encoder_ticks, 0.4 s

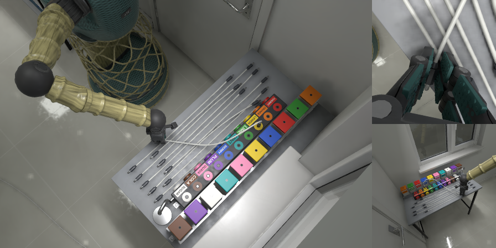R joints 134 36 20 112 113 45 6, 687 -310 25, 3 -4 -100, 63 -77 5, 14. Torso joints 563. Base. Camera 1115 -548 1630, -23 22 -95, 74 67 -2
3573,2454,2277,3325,3335,2565,2120,14,563,0,0,2048

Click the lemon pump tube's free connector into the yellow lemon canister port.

3609,2448,2285,3333,3339,2573,2142,0,563,0,0,2048
